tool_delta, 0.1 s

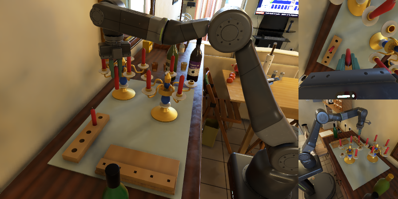R -116 321 674, 0 100 -1, 93 0 36, 17. Base. Camera 563, 2 54 84, 100 -4 0

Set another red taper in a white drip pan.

R525552485498499500496
